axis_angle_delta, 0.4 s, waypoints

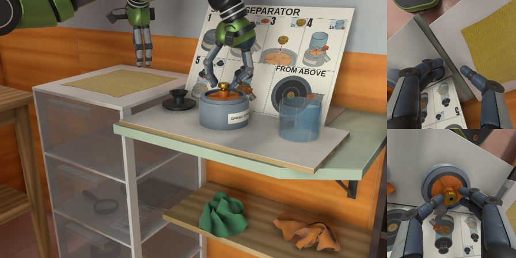R 661 19 111, -17 14 -98, -71 67 22, 28, tips 0 -23 145, 12 22 147, -12 22 146. L 573 273 137, 0 0 -100, 26 97 0, 32, tips 0 25 145, 12 -24 147, -12 -24 146. Camera 88 -741 354, 50 79 -35, 84 -54 -2

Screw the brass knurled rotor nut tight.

right position: 0.1 -0.1 0.0; rotation: -0.01 -0.03 1.00 22.1; gripper: 2.7; thumb: 0.0 0.1 0.0; index: 0.0 0.0 0.0; middle: 0.0 0.0 0.0
left position: 0.0 0.0 0.0; gripper: 3.3; thumb: 0.0 0.0 0.0; index: 0.0 0.0 0.0; middle: 0.0 0.0 0.0
